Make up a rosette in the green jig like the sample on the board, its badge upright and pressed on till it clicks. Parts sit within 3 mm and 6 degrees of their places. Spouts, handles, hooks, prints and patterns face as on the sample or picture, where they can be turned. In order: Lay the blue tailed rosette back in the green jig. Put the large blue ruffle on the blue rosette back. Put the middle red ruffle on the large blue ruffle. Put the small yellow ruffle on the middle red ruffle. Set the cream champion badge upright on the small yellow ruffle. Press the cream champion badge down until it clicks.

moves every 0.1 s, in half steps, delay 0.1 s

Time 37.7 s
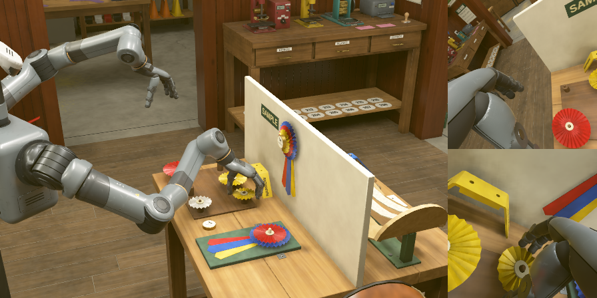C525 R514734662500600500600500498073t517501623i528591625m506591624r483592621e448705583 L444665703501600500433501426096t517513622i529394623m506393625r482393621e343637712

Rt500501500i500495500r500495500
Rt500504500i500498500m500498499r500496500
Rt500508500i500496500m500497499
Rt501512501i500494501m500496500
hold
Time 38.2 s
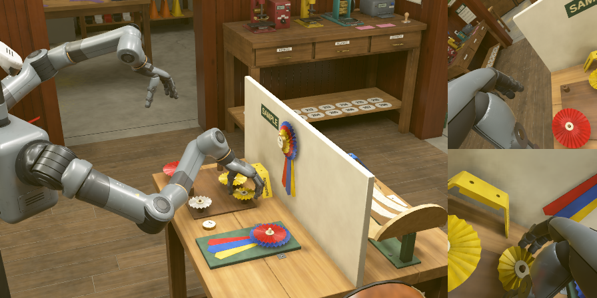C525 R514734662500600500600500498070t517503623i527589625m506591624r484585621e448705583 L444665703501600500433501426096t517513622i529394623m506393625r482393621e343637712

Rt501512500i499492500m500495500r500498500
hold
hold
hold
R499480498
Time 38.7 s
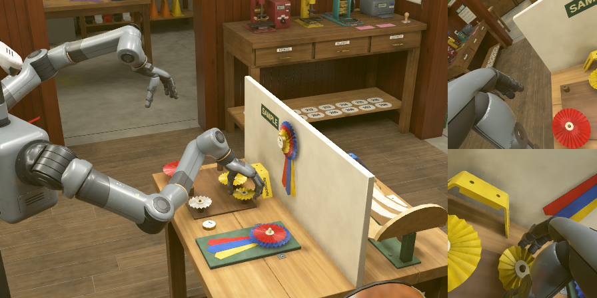C525 R514734662500600500600500498069t517504623i527588625m506591625r484583621e448705583 L444665703501600500433501426096t517513622i529394623m506393625r482393621e343637712

R500456496
R505430484
R511420466
R523434432e515476453
R534460398
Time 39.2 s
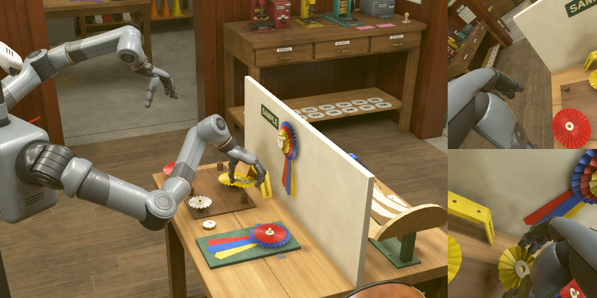C525 R515719657500600500600500498069t517504623i527588625m506591625r484583621e450702582 L444665704501600500433501426096t517513622i529394623m506393625r482393621e343637712

R539482379500500500500
R540494376
R539500379
R537504387
R533520403
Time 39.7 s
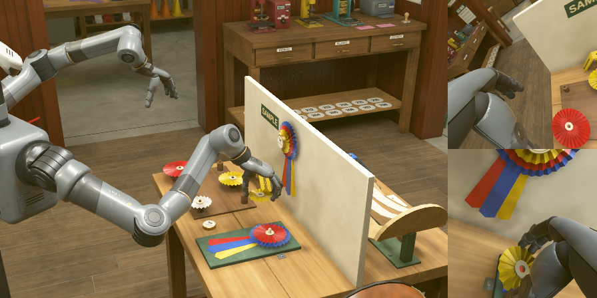C525 R526715624500600501600500498069t517504623i527589625m506591625r484583621e448699559 L444665703501600500433501426096t517513622i529394623m506393625r482393621e343637712

R526540421e476502449
R518554446
R509556472499500498500
R503550489
R501536497
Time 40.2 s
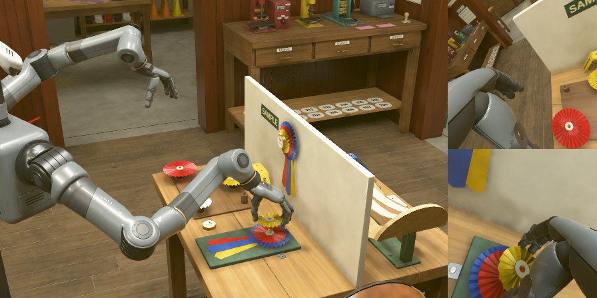C525 R531727608500600500600500498069t517504623i527589625m506591625r484583621e443701547 L444665703501600500433501426096t517513622i529394623m506393625r482393621e343637712

R500520500
hold
hold
hold
R498502501
R498506501
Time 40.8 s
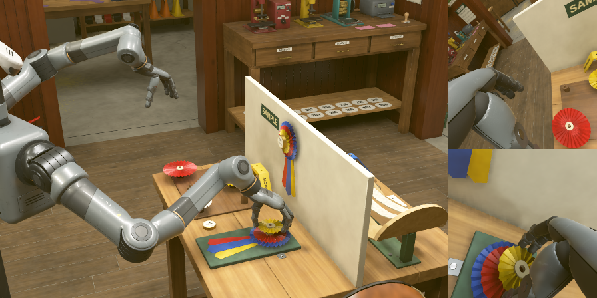C525 R531731608500600500600500498069t517504623i527589625m506591625r484583621e441703547 L444665703501600500433501426096t517513622i529394623m506393625r482393621e343637712

R498510501
R498510501
R498510501
R500510500
R500510500
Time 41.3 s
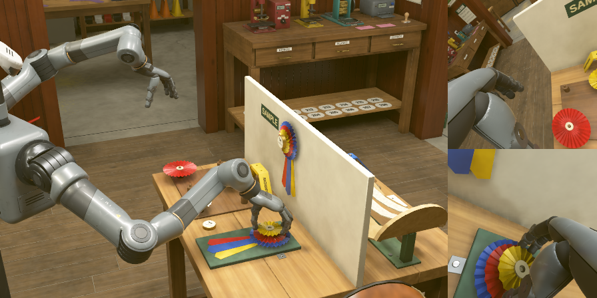C525 R531734608500600500600500498069t517504623i527589625m506591625r484583621e441704547 L444665703501600500433501426096t517513622i529394623m506393625r482393621e343637712

R500510500
R500508500
hold
hold
R500506500
hold
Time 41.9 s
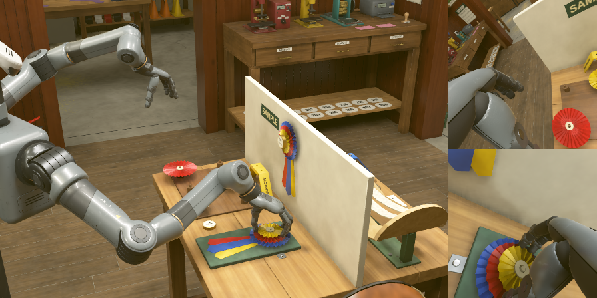C525 R531735608501600500600499498069t517504623i527588625m506590624r484583621e440704547 L443665703501600500433501426096t517513622i529394623m506393625r482393621e343637712

Rt501506500i500496500m500498500
R500504500t500501500i500501500m500500501
R500502500t500499500m500501500r500501500
Rt500499500i500502500m500502500r500502500
R500488500t500498500i500502500m500503500r500503500
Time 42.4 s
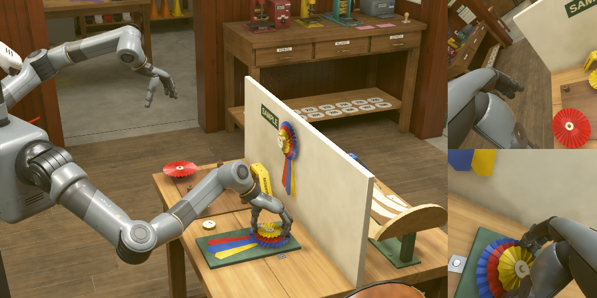C525 R531735608501600500600499498072t517502623i527590625m506591625r484583621e440704547 L444665703501600500433501426096t517513622i529394623m506393625r482393621e343637712

R498464501t500497500i500503500m500503500r500504500
R485440506500494500500t500492500i501507500m500508500r499512500
R461426516500484500500t500494500m500505500r499512500
R438438524500472500500e493484472
R419466535501458502500e482492464
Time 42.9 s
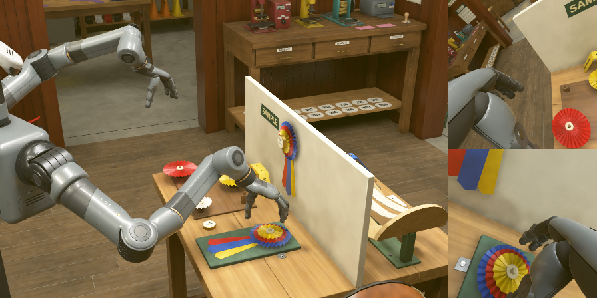C525 R525722611501600500600499506086t517495623i528597625m506599625r483596621e441702546 L444665703501600500433501426096t517513622i529394623m506393625r482393621e343637712

R411488537499450503500
R412498536499446503500
R415500537501446502500
R413500538501446502500
R415508537501450502500
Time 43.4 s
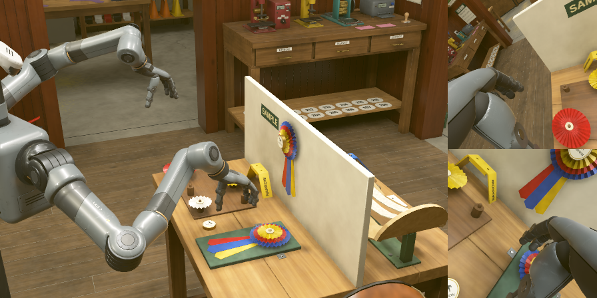C525 R502719621500600500586500551087t517495623i528598625m506599625r483598621e435702537 L444665703501600500433501426096t517513622i529394623m506393625r482393621e343637712

R422518533501458502500
R437532527501468502500
R455544518501480502500
R474544510
R489540504
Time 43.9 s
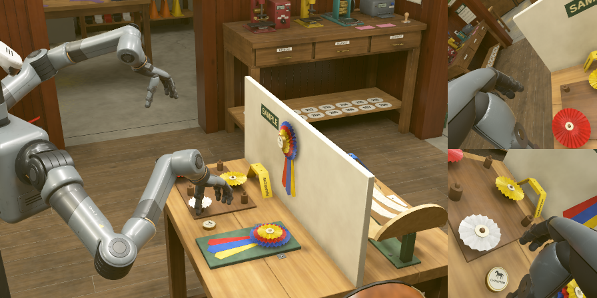C525 R485727628500600500566500575087t517495623i528598625m506599625r483598621e429705533 L444665703501600500433501426096t517513622i529394623m506393625r482393621e343637712

R497526502500500500500
R500512500
hold
R500500500
hold
R500512500t500508500i499494500m500494500r500495500
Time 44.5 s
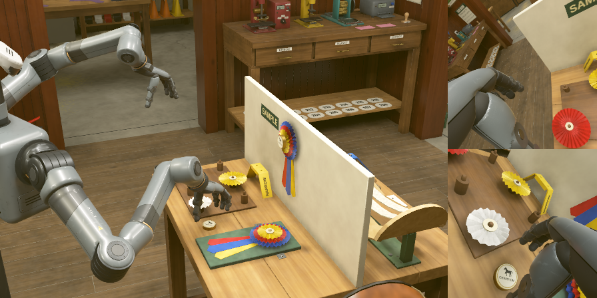C525 R484732628500600500566500575087t517495623i528598625m506599625r483598621e428706533 L444665703501600500433501426096t517513622i529394623m506393625r482393621e343637712

R499532498502500499500t500513500i499488500m500489500r501489500
R499544498t500514500i499488500m500488500r501488500
R500542500t500506500i499495500m500489500r501489500
R500534500501500497500t500505500i500495500m500495500r500495500
R500526500t500502500i500499500m500501500r500497500
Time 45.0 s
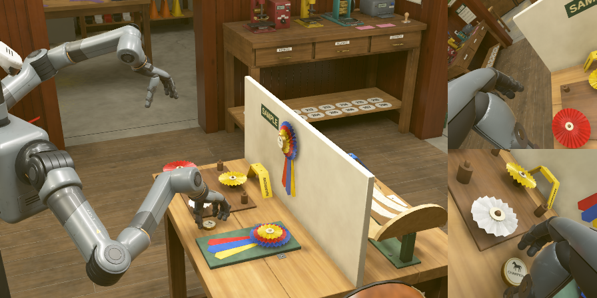C525 R485741628500600501566499575060t517508623i527586625m506584625r484584621e425709532 L444665703501600500433501426096t517513622i529394623m506393625r482393621e343637712

R500516500t500506500i500496500m500501500
Rt500502500i500498500m500498500
Rt500504500m500498500
Rt501508500i500496500m500497500
Rt501512500i500494500m500496500
